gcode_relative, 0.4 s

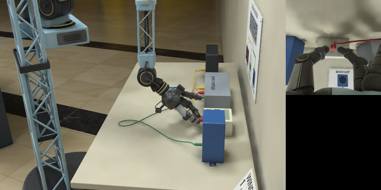R 491 -576 841, 62 -40 -67, 54 84 1, 24, tips 0 -25 176, 30 125 157, 0 23 178, -30 125 157. Base. Camera -224 -1783 1579, 33 85 -41, 92 -39 -5

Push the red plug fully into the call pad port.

G91 G1 X-17.8 Y11.3 Z35.7 A0.0 B0.0 C0.0 S24.5
